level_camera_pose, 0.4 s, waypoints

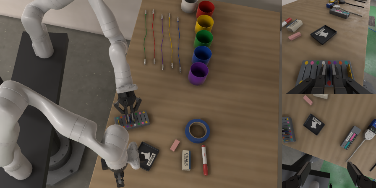R -37 1221 340, 2 100 3, 16 3 -99, 85. L 2 1389 636, 17 73 -66, -97 0 -25, 12. Camera 1450, 3 88 47, 100 -4 0
R491805335502600503516503401085 L500847409517573434403500475012

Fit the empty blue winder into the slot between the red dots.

L500840411518573434403501475012
